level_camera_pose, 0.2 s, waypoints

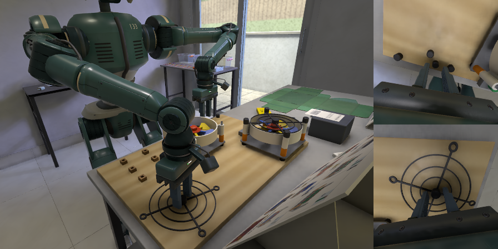R -25 361 375, 0 100 0, -54 0 -84, 33. L 66 334 813, 0 100 0, -68 0 -73, 30. Base. Camera 394, -2 42 91, 100 4 0
R494590344500600500446500416033 L516583453500600500432500427030 B500500500

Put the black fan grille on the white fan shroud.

R494590344500600500446500416002
